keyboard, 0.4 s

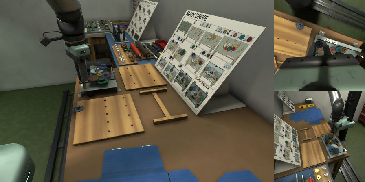R -204 278 557, 0 100 0, -61 0 79, 24. Base. Camera 362, -1 53 85, 100 2 0

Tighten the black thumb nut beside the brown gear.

> e38 x10
